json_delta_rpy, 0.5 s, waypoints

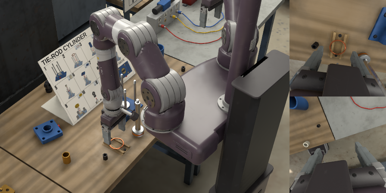R 398 -504 250, 0 0 -100, 0 -100 0, 94. L 335 146 64, -1 1 -100, 14 -99 -1, 78. Base. Camera -552 904 1321, 51 -53 -67, -72 -69 0

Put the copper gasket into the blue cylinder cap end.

{"right": {"position": {"x": -0.1, "y": 0.0, "z": -0.1}}, "left": {"position": {"x": -5.1, "y": -1.7, "z": -44.8}, "rotation": {"roll": -0.2, "pitch": -0.6, "yaw": 0.4}}, "base": {"forward": 0.1, "left": 0.1, "turn_left": 0.0}}
